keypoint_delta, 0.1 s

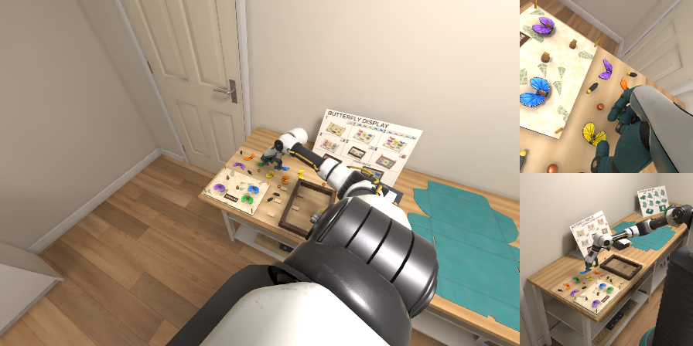R 57 644 599, 6 100 -6, -82 8 57, 17, tips 17 24 106, 17 69 107, 6 44 74, -10 40 66, -21 39 59. Base. Head -46 49. Camera 739, 0 75 66, 100 0 0

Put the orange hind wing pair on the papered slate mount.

R527507500496501513497498497t500500500i500500500m500500500r500500500l500500500 B500500500
